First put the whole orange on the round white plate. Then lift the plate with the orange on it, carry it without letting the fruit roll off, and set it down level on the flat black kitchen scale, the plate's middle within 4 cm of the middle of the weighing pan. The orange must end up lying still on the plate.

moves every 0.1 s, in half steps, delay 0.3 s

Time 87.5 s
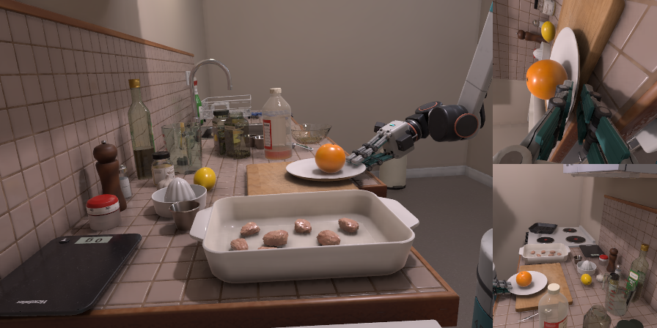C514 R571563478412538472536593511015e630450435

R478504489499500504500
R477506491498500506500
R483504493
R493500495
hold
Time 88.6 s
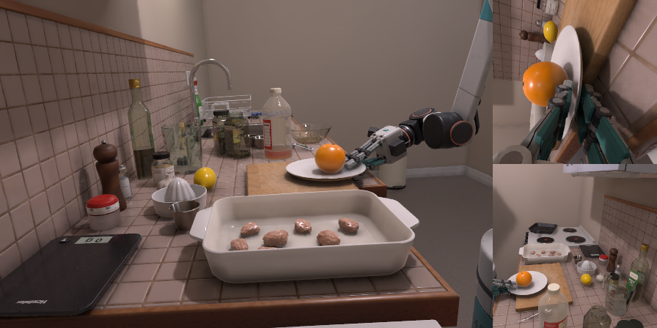C514 R565565476411534471533594510015e627452439

hold
R501492498
R501482498499500502500
R501474498
R502472497
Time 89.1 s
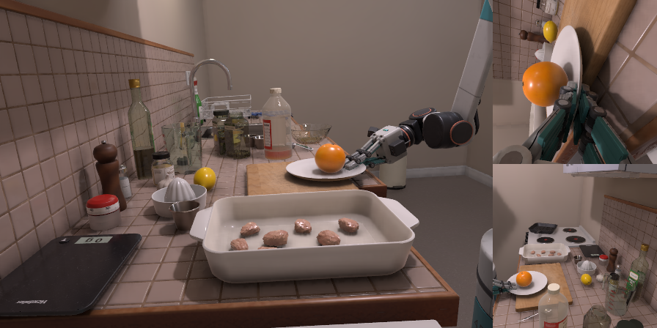C514 R565565476411535471533594511004e627452439

R502476497498502506500
hold
hold
hold
R501482498
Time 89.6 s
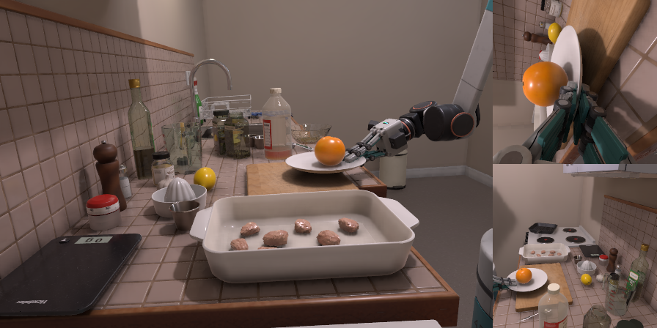C514 R565560476410534472533594510004e628449434

R500464497499500504500
R494450491
R487442483
R474448471
R462460460
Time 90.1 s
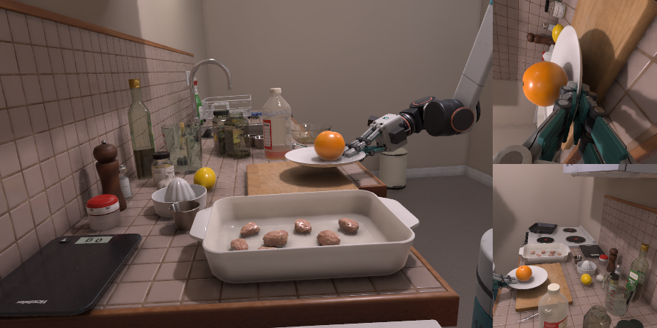C514 R564556476410534471532594510004e628447430

R446474449
R434486438
R427494430
R426496428
R427494426499498504500
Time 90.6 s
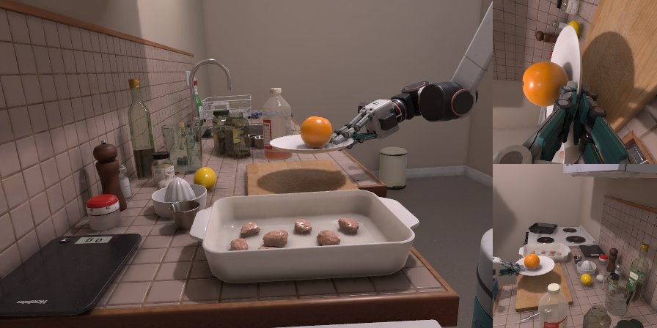C514 R553546466410534472532594510004e627442413

R429494427499500504500
R429496427499506504500
R431496424499510504500
R435494422499516504500
R438494421498518503500
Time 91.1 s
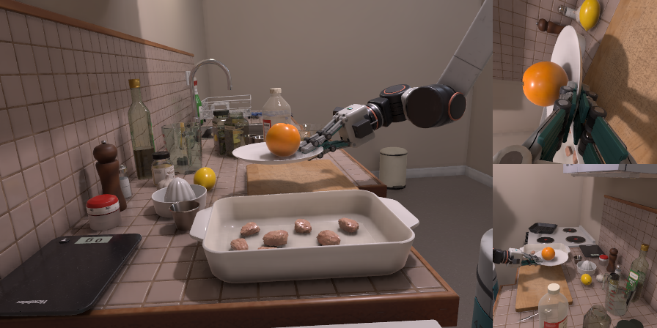C514 R531546446410534473532594510005e624440403

R443494425498518503500
R447496433499518504500
R455496443499516504500
R462496450499514502500
R469496458499512502500
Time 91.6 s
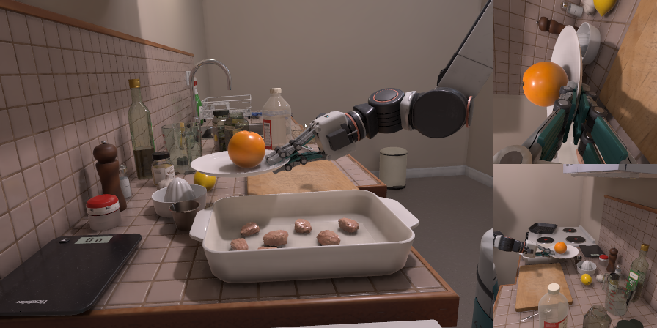C514 R512546426406534489533594504005e627439393

R472494460499510504500
R472494463499510504500
R473496466500510503500
R473496466500510503500
R474494464499508504500
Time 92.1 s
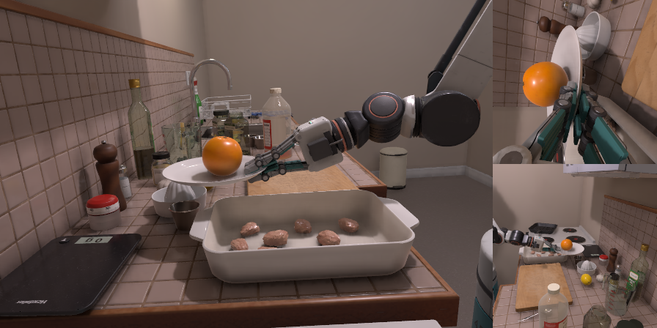C514 R501546413406534503534594499005e627439390

R474494464499508504500
R476494465499510502500
R473494466499510502500
R473494466499510504500
R471496465499510504500
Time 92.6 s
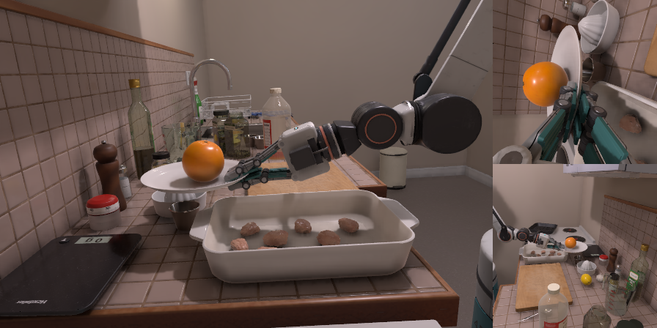C514 R493546404407534513533594495005e622439390

R470496463500510503500
R468494462500510503500
R463494459499512504500
R455494453500514503500
R448496446500516503500
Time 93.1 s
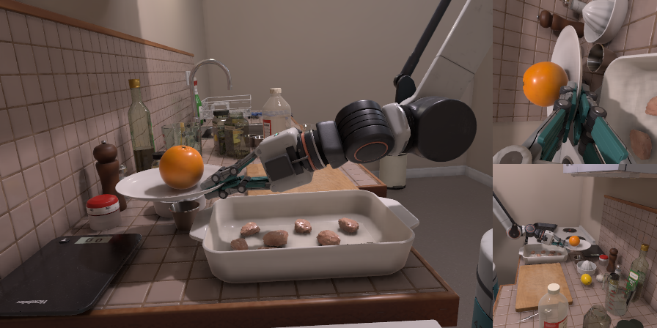C514 R484546394409534524533594491005e614440387

R439496437500520503500
R434494431502520504500
R431494428502520504500
R431494431500518503500
R437496437500514503500
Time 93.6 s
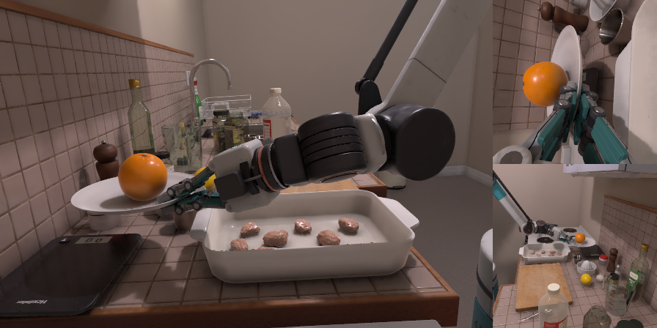C514 R469546378415534540530594485005e601444379

R444500448500512503500
R457510460500508503500
R469524471502504504500
R484540484502502504500
R495552497500502500500
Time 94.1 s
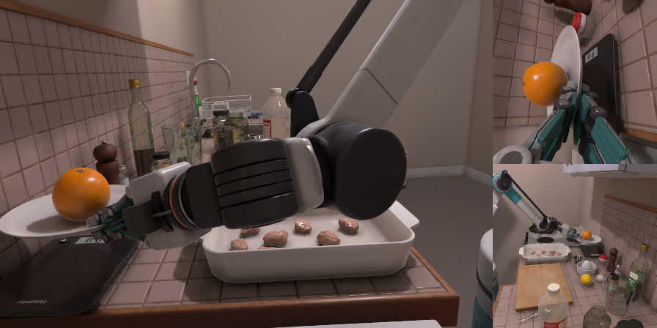C514 R451547361423534554527594481005e584453366

R500550500496500495500
R502538501493500493500
R503524502496500495500
R503512502498500499500
R503504502
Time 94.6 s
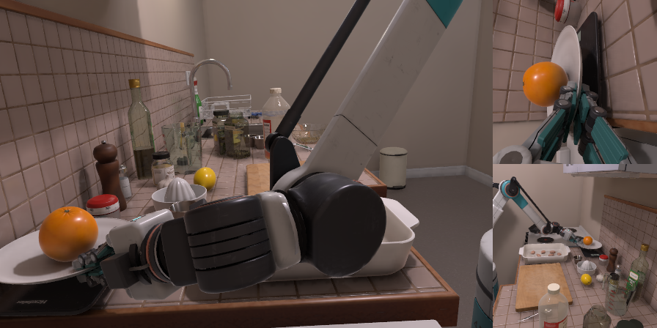C514 R447560357424537554530593478005e574462360

hold
R502494501
hold
hold
hold
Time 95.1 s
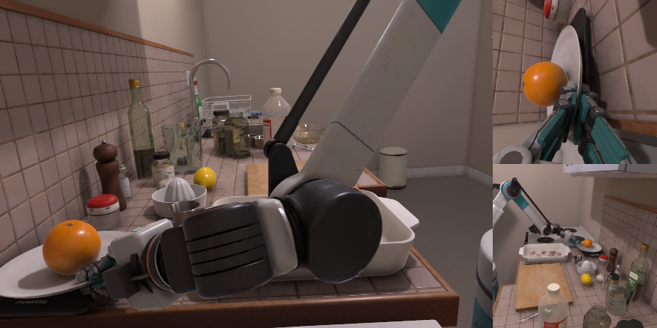C514 R447564357425540553532592476005e572463360

R502494504502502501500
hold
R502494504
hold
hold
hold
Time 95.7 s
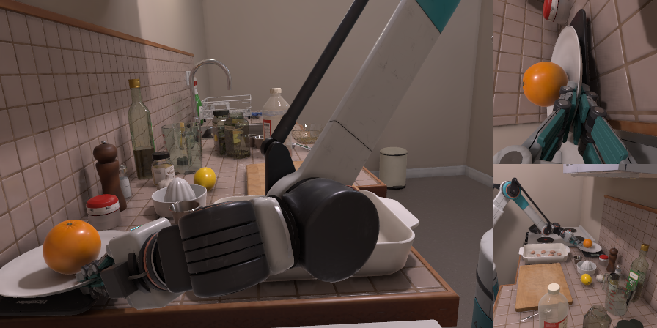C514 R447564358426541554533591476005e572463360

R502494501502500501510
R502492501
R503490502
R503490502499500502500
R504496501495500497500
R506496499494500491500
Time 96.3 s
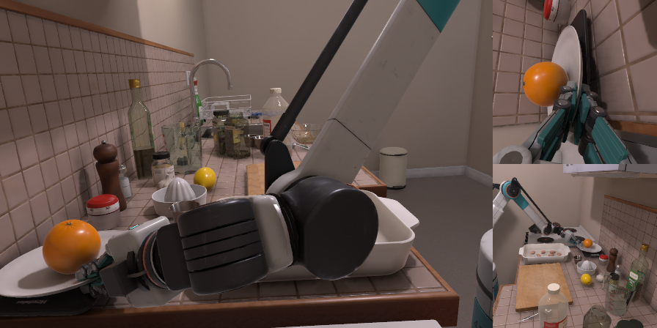C514 R447563358426541554533591476011e572463360

R507494497489500485500
R508494496487500481500
R513494495487500483500
R517496490489500487500
R521496488494498491500
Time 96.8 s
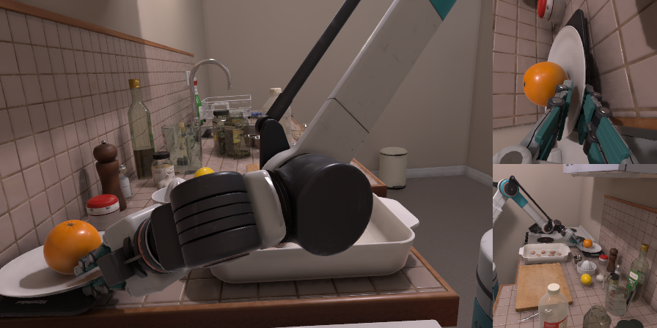C514 R447562357430550551540587470016e575460362

R524496487496498495500
R525492486497500498500
R526486484
R527478483
R530466482500500500526
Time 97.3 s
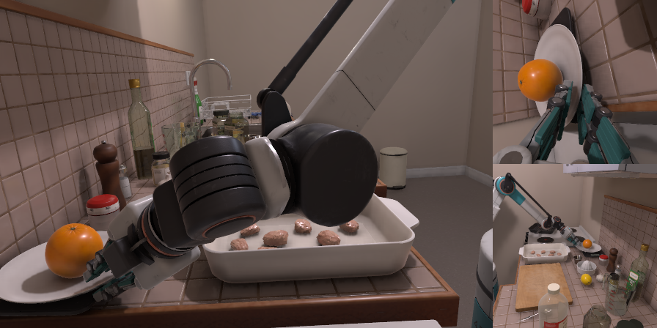C514 R453562354435560547548580465016e579457364

R534446480
R535430478500500500540
R531424480500500500540
R527424483500500500540
R521440488500500500540
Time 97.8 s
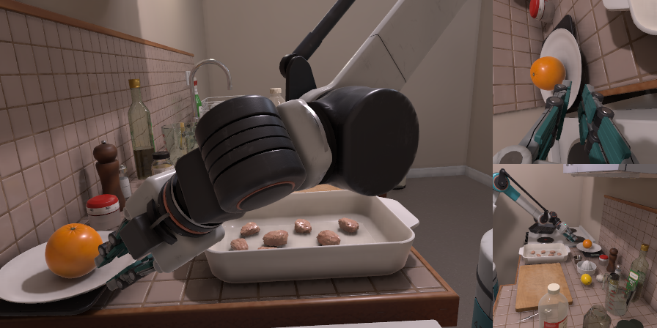C514 R461552348435560547549580464027e587452365

R515460493500500500540
R507478497500500503527
hold
R500498503500500500500
hold
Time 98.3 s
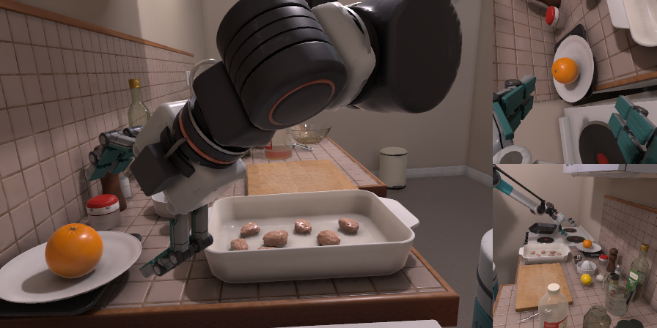C514 R466537344436561547549580464113e599446368

R503496502
hold
hold
hold
hold
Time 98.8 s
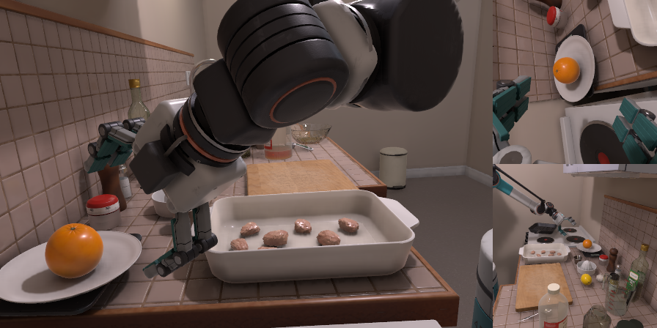C514 R466536344436560547549580464120e599446369

hold
hold
hold
hold
hold
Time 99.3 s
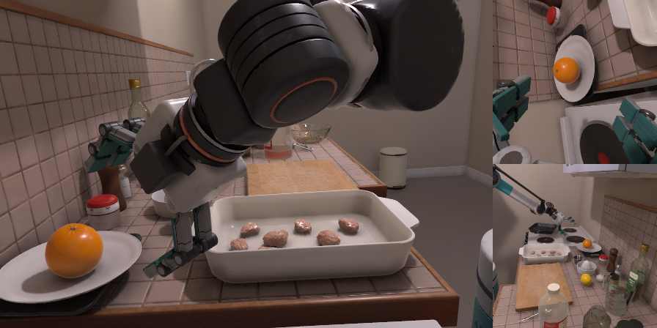C514 R466536344436560547549580465120e599446369

hold
hold
hold
hold
hold
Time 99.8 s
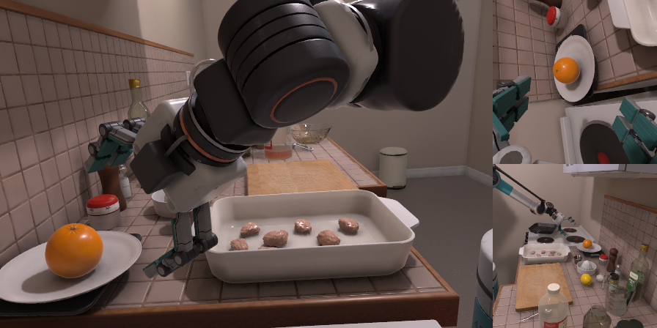C514 R466536344436560547549580465120e599446369

done
